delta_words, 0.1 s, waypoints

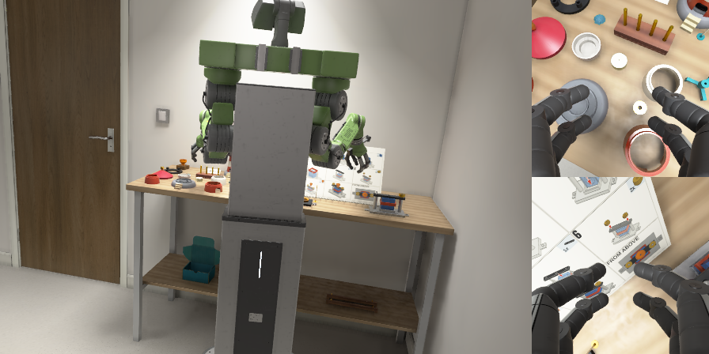R 469 359 1923, 26 86 45, 63 20 -75, 28, tips 19 -22 147, 18 22 146, -18 22 147, -18 -22 146. L -281 394 2030, -14 84 52, 98 3 21, 64, tips 18 40 147, 18 -40 146, -18 -40 146, -18 40 147. Base. Camera 544, 2 22 97, 100 -8 0

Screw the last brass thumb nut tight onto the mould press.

R left 1 up 1 tipaway 0 open 1t500500500i500500500m500500500r500500500 L left 1 down 1 tipaway 0 open 1t500500500i500500500m500500500r500500500 B519611573
